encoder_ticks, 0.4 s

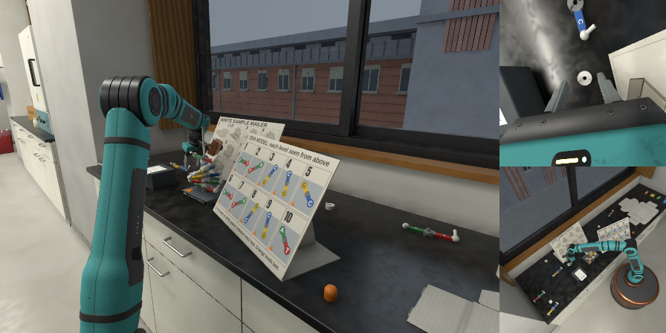R joints -46 18 90 18 59 125, 586 630 857, -3 35 -93, 100 6 -1, 54. Base. Camera 21 -566 1231, 58 76 -28, 80 -61 -1
1524,2251,3069,2252,2723,3472,54,0,0,2048

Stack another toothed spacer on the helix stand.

1524,2251,3075,2252,2712,3471,54,0,0,2048
